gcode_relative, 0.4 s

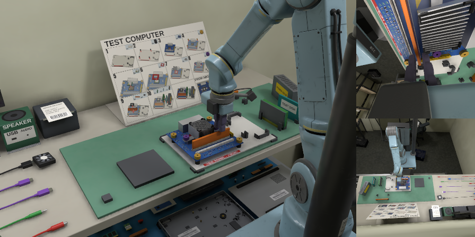R 416 -13 84, 0 0 -100, 100 -3 0, 13. Base. Camera -257 564 625, 73 -46 -50, -55 -84 -2

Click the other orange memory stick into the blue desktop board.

G91 G1 X31.3 Y-24.8 Z19.5 A-0.1 B-0.2 C-24.5 S13.0
